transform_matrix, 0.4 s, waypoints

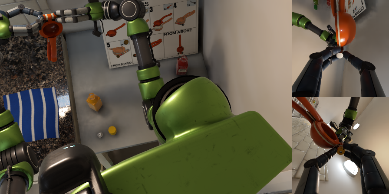R 633 -195 482, 30 91 27, -74 4 67, 15, tips 0 -17 145, 12 15 147, -12 15 147. L 651 -137 501, -25 -93 -26, 97 -25 -2, 5, tips 0 13 145, 12 -7 146, -12 -9 145. Base. Camera 8 -57 1347, 26 -20 -94, -61 -79 0
right matrix: -0.604 -0.739 0.299 0.633 0.403 0.041 0.914 -0.195 -0.688 0.673 0.273 0.482; gripper: 0.015; thumb: 0.000 -0.017 0.145; index: 0.012 0.015 0.147; middle: -0.012 0.015 0.147
left matrix: 0.045 0.968 -0.247 0.651 0.257 -0.250 -0.933 -0.137 -0.965 -0.021 -0.260 0.501; gripper: 0.005; thumb: 0.000 0.013 0.145; index: 0.012 -0.007 0.146; middle: -0.012 -0.009 0.145
base: 0.000 0.000 0.000

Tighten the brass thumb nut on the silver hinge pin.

right matrix: 0.094 -0.951 0.296 0.633 0.255 0.310 0.916 -0.197 -0.962 -0.011 0.271 0.482; gripper: 0.028; thumb: 0.000 -0.023 0.145; index: 0.012 0.022 0.147; middle: -0.012 0.022 0.147
left matrix: -0.606 0.755 -0.249 0.649 0.390 0.010 -0.921 -0.137 -0.693 -0.655 -0.301 0.501; gripper: 0.000; thumb: 0.000 -0.005 0.136; index: 0.012 0.005 0.140; middle: -0.012 0.009 0.136
